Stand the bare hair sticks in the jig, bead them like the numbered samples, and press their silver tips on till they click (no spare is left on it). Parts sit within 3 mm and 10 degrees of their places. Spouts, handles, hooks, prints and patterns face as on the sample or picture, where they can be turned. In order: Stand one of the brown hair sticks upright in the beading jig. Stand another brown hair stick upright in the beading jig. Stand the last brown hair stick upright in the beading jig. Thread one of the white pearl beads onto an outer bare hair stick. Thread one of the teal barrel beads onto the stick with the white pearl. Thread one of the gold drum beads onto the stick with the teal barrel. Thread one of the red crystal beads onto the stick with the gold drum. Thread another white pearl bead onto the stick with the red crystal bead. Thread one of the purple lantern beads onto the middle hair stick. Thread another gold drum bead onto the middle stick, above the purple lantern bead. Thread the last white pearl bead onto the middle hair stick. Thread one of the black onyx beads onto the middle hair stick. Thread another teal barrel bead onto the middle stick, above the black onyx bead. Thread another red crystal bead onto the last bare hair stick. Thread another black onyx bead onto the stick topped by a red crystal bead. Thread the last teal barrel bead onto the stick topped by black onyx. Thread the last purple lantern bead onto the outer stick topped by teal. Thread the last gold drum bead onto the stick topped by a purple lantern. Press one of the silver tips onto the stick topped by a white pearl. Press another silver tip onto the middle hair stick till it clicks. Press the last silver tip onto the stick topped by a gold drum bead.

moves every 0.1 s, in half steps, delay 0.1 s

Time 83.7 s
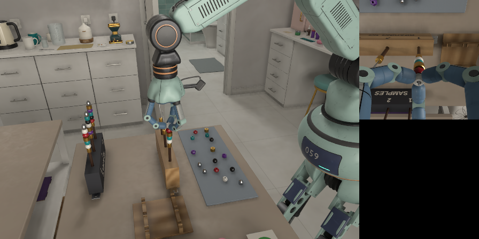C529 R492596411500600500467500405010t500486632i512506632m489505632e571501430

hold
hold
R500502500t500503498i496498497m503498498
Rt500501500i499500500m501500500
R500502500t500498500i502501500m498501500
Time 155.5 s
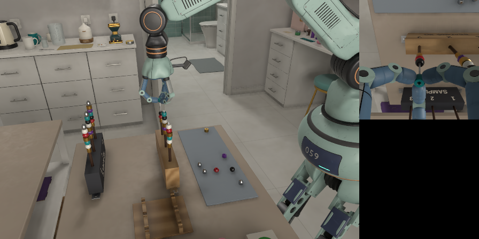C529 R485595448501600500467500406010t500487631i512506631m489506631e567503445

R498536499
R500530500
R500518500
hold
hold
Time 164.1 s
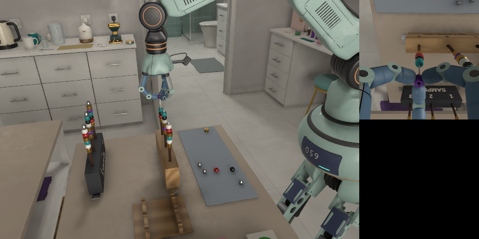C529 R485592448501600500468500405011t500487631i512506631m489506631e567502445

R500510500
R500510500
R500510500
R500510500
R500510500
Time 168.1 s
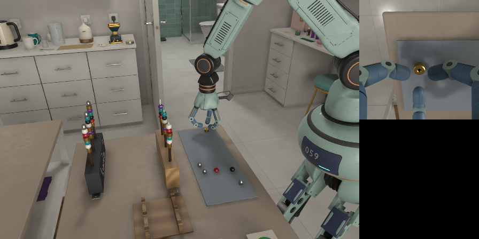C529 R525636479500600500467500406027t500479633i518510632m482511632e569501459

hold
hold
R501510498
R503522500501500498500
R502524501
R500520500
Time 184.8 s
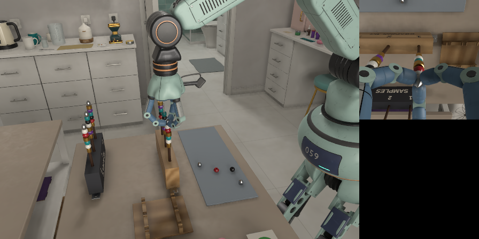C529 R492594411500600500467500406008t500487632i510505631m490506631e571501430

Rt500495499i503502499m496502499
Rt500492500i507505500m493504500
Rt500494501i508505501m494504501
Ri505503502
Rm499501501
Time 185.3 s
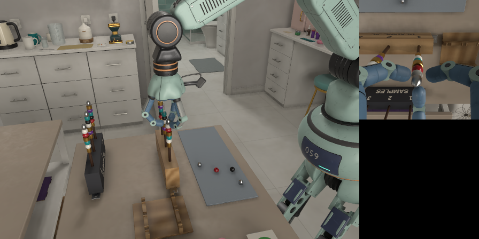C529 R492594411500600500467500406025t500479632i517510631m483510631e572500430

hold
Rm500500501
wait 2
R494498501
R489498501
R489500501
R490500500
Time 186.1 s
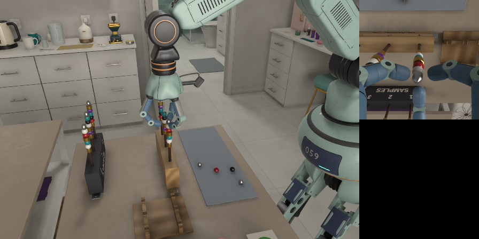C529 R491594411500600500467500406027t500478632i518510632m482510633e571501430

R492498497
R495498496
hold
R501500496
R502500494
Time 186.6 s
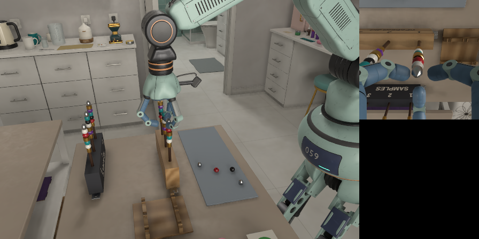C529 R489594411500600500467500406026t500478632i518510632m482510633e570502430

R502500494
hold
hold
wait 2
R499498502
R501498506
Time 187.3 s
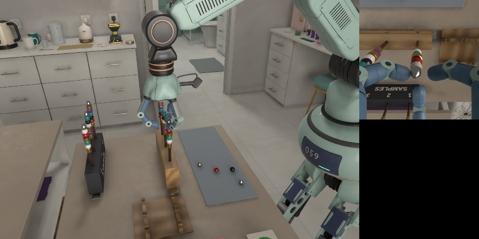C529 R490594410500600500467500406026t500478632i518510632m482510633e570502429

R511494506
R519490508
R515492504
R504498501
R500502500500500497500
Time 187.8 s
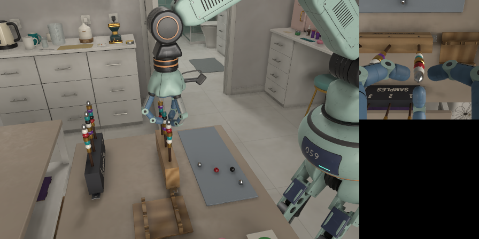C529 R493592411500600500467500406026t500478632i518510632m482510633e572500430

hold
R500500500500500500500
hold
R500498500
R500488500
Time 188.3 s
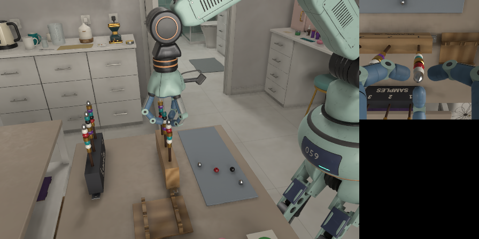C529 R493592411500600500467500406026t500478632i518510632m482510633e572500430

R503480502
R509480507
R519486515
R540498530
R560508543
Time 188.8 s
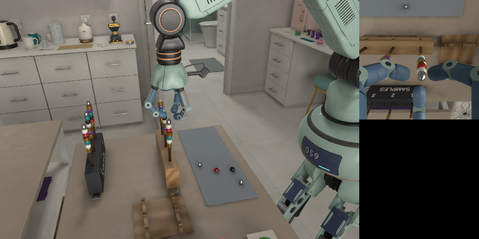C529 R496588413500600500467500406026t500478632i518510632m482510633e575497431

R565524544
R554544538
R537576527
R525600517
R520616513
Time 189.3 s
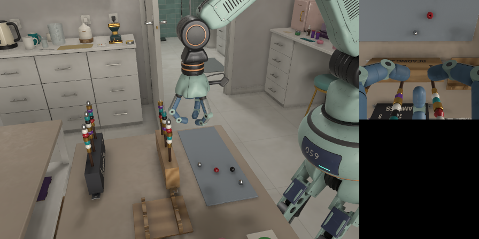C529 R510602423500600500467500406026t500478632i518510632m482510633e583491435

R520620513
R517614514
R513602510
R506574505
R504546501
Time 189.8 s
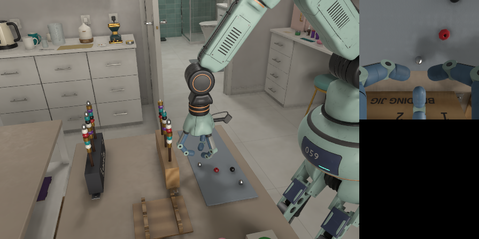C529 R515632426501600500467500406026t500478632i518510632m482510633e570501434

R502520501
R500504500
hold
hold
R500512500
R500524500
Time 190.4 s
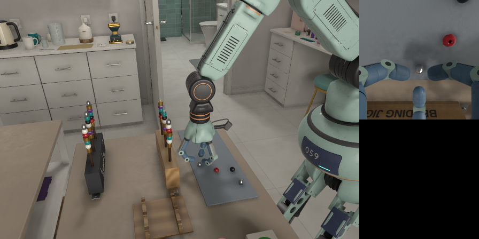C529 R515636427500600500467500406026t500478632i518510632m482510633e567504433

R498524499
R500520500
R500514500
R500508500
hold
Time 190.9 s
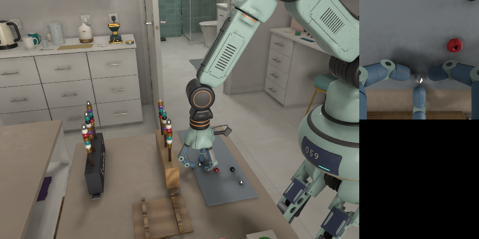C529 R515641426500600500467500406026t500478632i518510632m482510633e564507433

hold
hold
Rt500505500i496498500m504497500
hold
Ri496498500m504497500
Rt500504500i496498500m505498500
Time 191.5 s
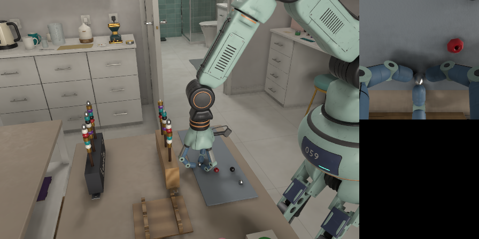C529 R515642426500600500467500406019t500483632i515509633m485508633e564507432

Ri496498500m505498500
Rt500504500i496497500m505498500
Rt500504500i496497500m505497500
Rt500500499i498499499m502499499
Rt500502498i495498496m504497496
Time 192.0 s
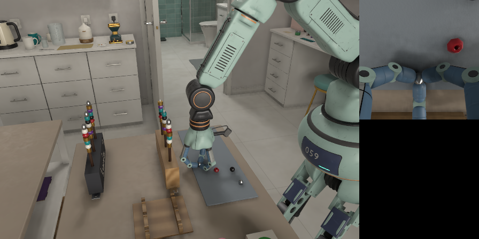C529 R515642426500600500467500406010t500487633i511506634m490506634e564507433

Rt500504496i492496493m507496493
R500494500t500505497
R500484500t500505497i493496495
R499464502
R494442501
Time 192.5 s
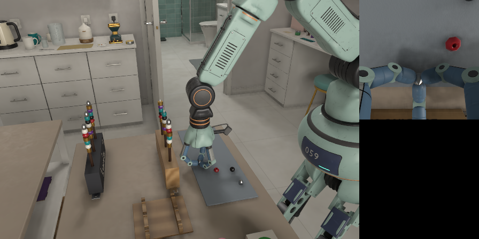C529 R515639426500600500467500406008t500487632i510506632m491505632e565506433

R489416501
R484394500501500498500
R482380501
R478374503
R466378504
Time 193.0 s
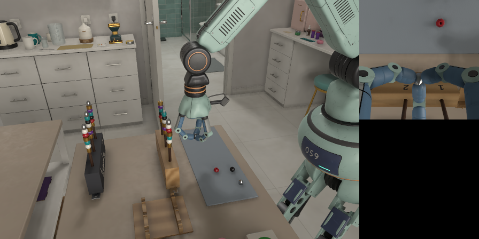C529 R511612427501600500467500406008t500487632i510506632m491505632e576495435

R452392505
R435414507
R421442509
R425470507
R442488505
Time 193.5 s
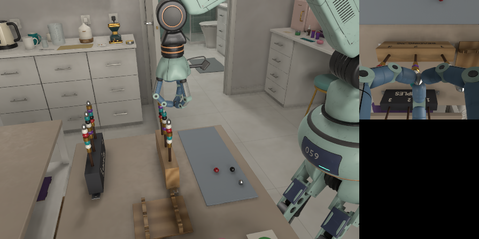C529 R495588429501600500467501406008t500487632i510506632m491505632e577494437

R466498504
R486502502
hold
hold
R501506496
R501514493499500502500
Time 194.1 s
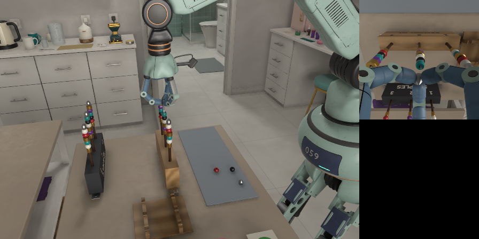C529 R488587429501600500467501406008t500487632i510506632m491505632e571499437

R499516494
R498514499
R500512500
R500510500
R500508500t500505497m506496496
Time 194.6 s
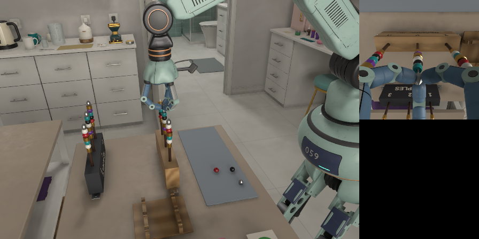C529 R488591428500600500467500406008t500487632i510506632m491505632e570500437

R500508500
R500506500
R500506500
hold
hold
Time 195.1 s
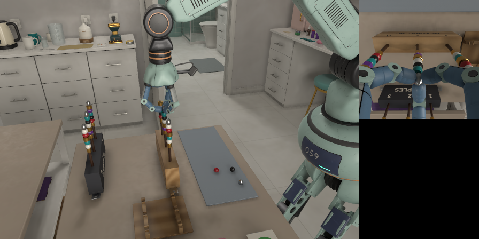C529 R488593428500600500467500406008t500487631i510506632m491505632e570501437

hold
Rt500506496i492495494m508495494
R500502503t500511492i486491488m514491488
Rt500514490i482489484m518489484
R499502504
Rt500514490i481489484m518489484
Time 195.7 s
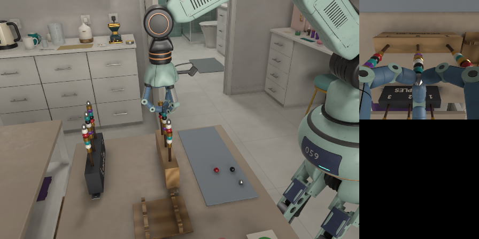C529 R488593429500600500467500406008t500487631i510506631m491505631e570501437

R499506502
R500508500
R500510500
R500512500
R500516500
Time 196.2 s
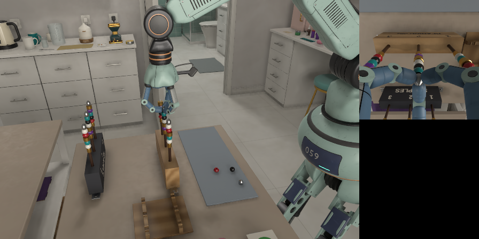C529 R488594429500600500467500406008t500487631i510506631m491505631e570501437

R500516500
R500518500
R497502500500500500500
Rm519489483
R498502499
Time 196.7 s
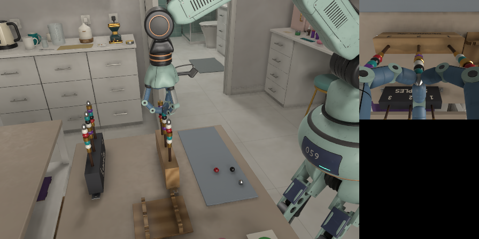C529 R488594429500600500467500406008t500487631i510506631m491505631e569501437

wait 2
R500502500
Rt500513491
Rt500507496i490495493m510494493
Rt500499500i499500500m501500500
Rt500498500i502501500m498501500
Rt500496500i504502500m496502500
Rt500493501i507504500m492505500
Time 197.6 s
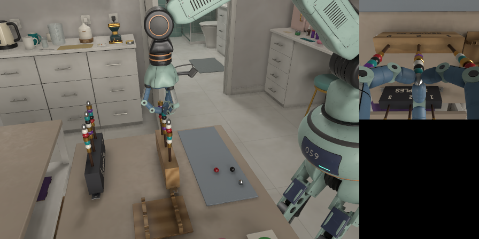C529 R488594429500600500467500406010t500486631i511506632m490506632e570501437

Rt500492501i507504501m492505501
Rt500496501i504503501
Rm498501501
Rt500501500
Rt500501500
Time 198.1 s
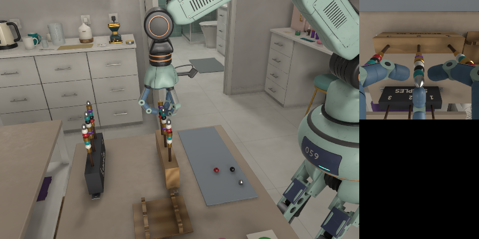C529 R488594429500600500467500406027t500478632i518510632m482511633e569501437

hold
hold
R505500494
R509500489
R509498489501500498500
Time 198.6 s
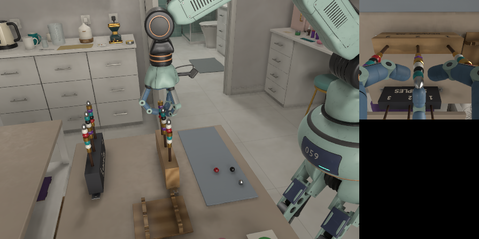C529 R489594428500600500467500406026t500479632i518511632m482510633e570500437

R507498491
R507500495
R507500498
R506500499
R505500504
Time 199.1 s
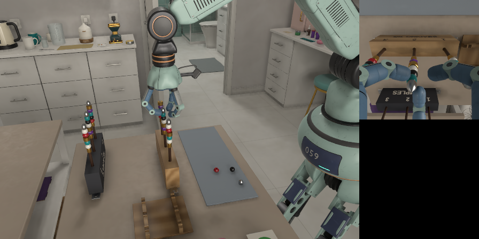C529 R491594427501600500467500406026t500479632i518511632m482510633e571499436

R503500505
R503500505
hold
R502500501
hold
hold
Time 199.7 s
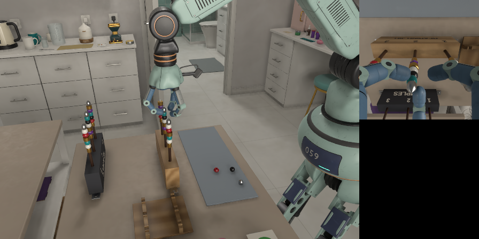C529 R492594428501600500467500406026t500479632i518511632m482510633e572499437

R498498499
R496498499
R487494507
R482492516
R487494513
hold
